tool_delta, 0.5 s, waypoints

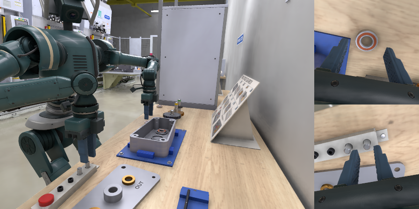R -188 277 489, 0 100 0, 29 0 96, 24. L -34 289 941, 0 100 0, 28 0 96, 60. Base. Camera 338, 1 24 97, 100 -3 0

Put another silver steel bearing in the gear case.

R500500500 L499499529500500500500 B500500500
